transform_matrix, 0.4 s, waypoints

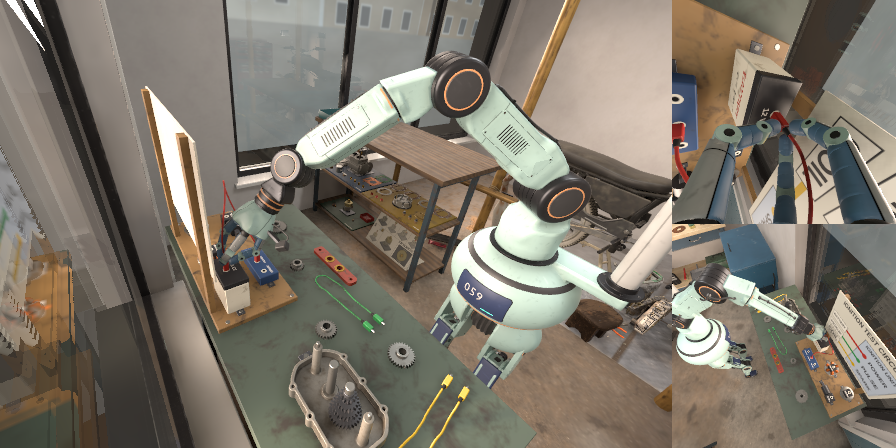R 662 -332 139, 59 -11 -80, 79 -14 60, 11, tips 0 -13 144, 11 9 146, -10 9 147. Base. Camera 818 234 613, -53 -65 -55, -81 58 9
matrix: 0.184 0.787 0.589 0.662 0.983 -0.144 -0.114 -0.332 -0.005 0.600 -0.800 0.139; gripper: 0.011; thumb: 0.000 -0.013 0.144; index: 0.011 0.009 0.146; middle: -0.010 0.009 0.147
base: 0.000 0.000 0.000

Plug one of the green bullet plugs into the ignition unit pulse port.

matrix: 0.184 0.787 0.588 0.661 0.983 -0.144 -0.114 -0.332 -0.005 0.599 -0.801 0.141; gripper: 0.018; thumb: 0.000 -0.016 0.145; index: 0.015 0.009 0.146; middle: -0.015 0.010 0.147
